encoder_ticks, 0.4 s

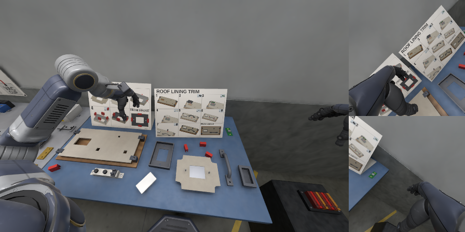R joints 81 80 -48 83 76 -92 -7, 456 -504 271, 0 0 -100, 100 0 0, 96, tips 15 -12 123, 21 106 124, 4 106 125, -13 107 122, -28 104 102. L joints 60 83 -54 109 73 -95 31, 470 243 270, 0 0 -100, -98 17 1, 73, tips 15 -3 124, 24 -91 126, 6 -91 125, -10 -40 66, -21 -39 60. Torso joints 592. Base. Head 7 43. Camera 115 9 596, 72 9 -68, 12 -99 0
2970,2960,1498,2989,2917,998,1970,96,15,-12,123,21,106,124,4,106,125,-13,107,122,-28,104,102,2730,2998,1431,3291,2884,963,2398,73,15,-3,124,24,-91,126,6,-91,125,-10,-40,66,-21,-39,60,592,0,0,2048,2127,2538

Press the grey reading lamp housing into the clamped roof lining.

2969,2961,1499,2988,2918,998,1970,96,15,-12,123,21,106,124,4,106,125,-13,107,122,-28,104,102,2622,2972,1370,3354,2877,1017,2417,63,15,-14,124,24,-87,126,6,-86,125,-10,-40,65,-21,-39,58,591,0,0,2048,2126,2538
